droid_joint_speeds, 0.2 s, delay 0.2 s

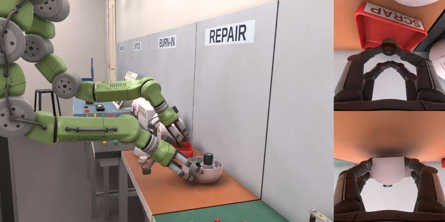R joints -15 -27 19 92 148 36 109, 513 -133 41, 82 1 -57, -2 100 0, 50, tips 18 -36 147, 18 31 146, -18 58 149, -18 -52 147. L joints -12 -21 48 68 152 72 85, 573 129 70, 57 1 -82, -3 100 0, 22, tips 18 17 145, 18 -21 146, -18 -1 144, -18 7 146. Torso joints 791. Base. Camera 191 -974 402, 27 94 -19, 96 -27 2

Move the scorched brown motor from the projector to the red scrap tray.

[0.00, 0.00, 0.00, 0.00, 0.00, 0.00, 0.00, 0.72, 0.000, 0.000, 0.000, 0.000, 0.000, 0.000, 0.000, 0.000, 0.000, 0.000, 0.000, 0.000, -0.01, 0.05, -0.07, -0.05, 0.02, -0.09, 0.05, 0.95, 0.004, 0.025, 0.026, 0.000, -0.018, 0.040, 0.000, -0.019, 0.042, 0.000, 0.015, 0.042, 0.000, 0.000, 0.000, 0.00]
